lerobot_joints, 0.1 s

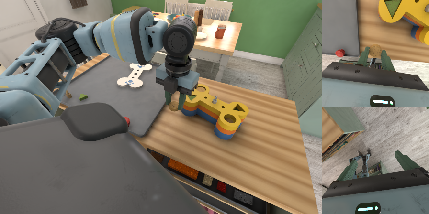R joints 17 132 13 119 129 -73 31, 383 -360 231, 1 0 -100, 0 -100 0, 110. L joints 116 59 -84 119 95 -96 73, 429 272 126, -1 -1 -100, 23 -97 1, 35. Torso joints 431. Base. Head 46 46. Camera 157 58 462, 49 50 -72, 72 -70 0
{"right_j1.pos": 17.0, "right_j2.pos": 132.2, "right_j3.pos": 12.8, "right_j4.pos": 119.3, "right_j5.pos": 128.8, "right_j6.pos": -73.0, "right_j7.pos": 31.0, "right_grip.pos": 100, "left_j1.pos": 116.0, "left_j2.pos": 59.3, "left_j3.pos": -83.5, "left_j4.pos": 119.0, "left_j5.pos": 95.5, "left_j6.pos": -96.5, "left_j7.pos": 73.3, "left_grip.pos": 31, "t1.pos": 431.2, "forward.pos": 0.0, "left.pos": 0.0, "turn_left.pos": 0.0, "pan.pos": 45.7, "tilt.pos": 45.9}

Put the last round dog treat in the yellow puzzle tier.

{"right_j1.pos": 16.2, "right_j2.pos": 132.1, "right_j3.pos": 12.7, "right_j4.pos": 119.4, "right_j5.pos": 128.6, "right_j6.pos": -72.5, "right_j7.pos": 31.1, "right_grip.pos": 100, "left_j1.pos": 116.6, "left_j2.pos": 50.2, "left_j3.pos": -84.0, "left_j4.pos": 111.9, "left_j5.pos": 95.4, "left_j6.pos": -96.8, "left_j7.pos": 74.3, "left_grip.pos": 30, "t1.pos": 434.1, "forward.pos": 0.0, "left.pos": 0.0, "turn_left.pos": 0.0, "pan.pos": 45.7, "tilt.pos": 45.9}
